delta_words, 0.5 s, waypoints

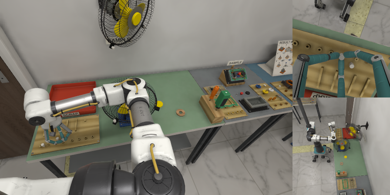R -386 737 390, 0 100 0, -100 0 0, 8, tips 0 -10 198, 11 6 199, -8 5 199. Base. Camera 1601, 4 72 69, 100 -6 0

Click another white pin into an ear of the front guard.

R right 182 up 105 away 25 cw 8 close 2t500514495i480488491m519489492 B500500500
